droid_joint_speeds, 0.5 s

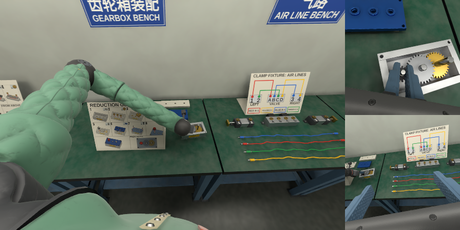R joints -13 47 68 135 -81 92 -10, 420 -583 1372, 77 40 -50, 46 -89 1, 110. L joints 80 36 -120 118 -158 69 107, 682 89 881, 62 -1 -79, -1 -100 0, 11. Torso joints 833. Base. Head 16 47. Camera 136 18 1591, 65 19 -73, 28 -96 0

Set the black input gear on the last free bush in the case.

[0.00, 0.00, 0.00, 0.00, 0.00, 0.00, 0.00, 0.00, 0.00, -0.01, -0.01, 0.00, -0.01, 0.00, 0.01, 0.80, 0.000, 0.000, 0.000, 0.000, 0.00, 0.00]
